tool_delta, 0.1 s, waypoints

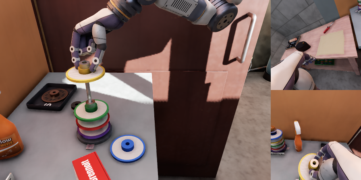R -121 198 443, -18 90 -40, -91 0 41, 15, tips 15 27 124, 15 68 125, 7 45 63, -10 43 56, -22 42 51. L 246 194 -19, 0 100 0, 85 0 53, 96, tips 15 12 123, 21 -106 124, 4 -106 125, -13 -107 122, -28 -104 102. Base. Camera 410, -1 52 85, 100 1 0

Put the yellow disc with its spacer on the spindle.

R497500506500500500485t501517496i502483495m500499501r500499500l501500500 L500500500 B500500500
